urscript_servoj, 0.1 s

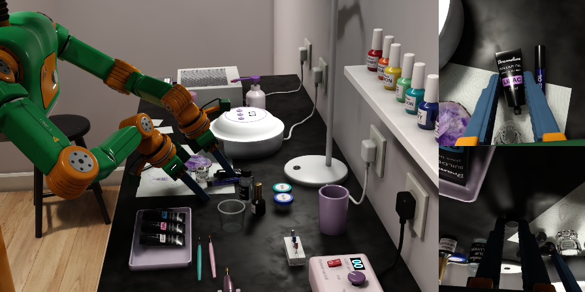R joints 42 27 -69 104 -158 70 -131, 432 -34 767, 54 22 -82, -36 93 1, 17. L joints 54 8 -67 70 22 -80 -109, 500 71 768, 49 13 -86, 26 -97 0, 30. Torso joints 741. Camera 441 -1157 1391, 3 91 -41, 100 -5 -4
servoj([0.7269, 0.4724, -1.2029, 1.8119, -2.7501, 1.2184, -2.2792]) # right
rq_move(202) # right
servoj([0.9368, 0.1445, -1.1680, 1.2156, 0.3889, -1.3997, -1.9097]) # left
rq_move(160) # left
set_torso([0.741])

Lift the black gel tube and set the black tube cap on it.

rq_move(210) # right
servoj([0.9364, 0.1425, -1.1687, 1.2122, 0.3879, -1.3974, -1.9093]) # left
rq_move(166) # left
